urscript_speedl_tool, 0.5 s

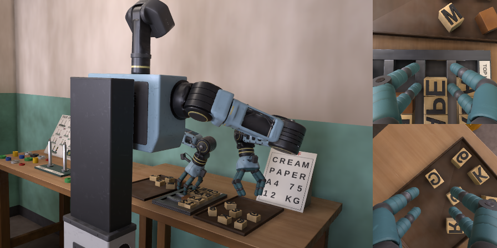R 251 393 1190, 7 93 -37, -98 0 -18, 47, tips 19 -32 131, 19 31 131, -19 31 131, -19 -32 131. L 19 446 1380, -32 91 26, 61 -1 79, 46, tips 19 31 131, 19 -31 131, -19 -30 131, -19 29 130. Base. Camera 484, 0 12 99, 100 -4 0

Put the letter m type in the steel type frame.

speedl(in_tool([-0.054, 0.045, 0.002, 0.00, 0.03, 0.00]), a=5) # right
rq_move(147) # right
set_thumb([0.000, 0.000, 0.000]) # right
set_index([0.000, 0.000, 0.000]) # right
set_middle([0.000, 0.000, 0.000]) # right
set_ring([0.000, 0.000, 0.000]) # right
speedl(in_tool([0.048, 0.012, -0.029, -0.09, 0.00, 0.21]), a=5) # left
rq_move(148) # left
set_thumb([0.000, 0.000, 0.000]) # left
set_index([0.000, 0.000, 0.000]) # left
set_middle([0.000, 0.000, 0.000]) # left
set_ring([0.000, 0.005, 0.002]) # left
set_base([0.000, 0.000, 0.000])
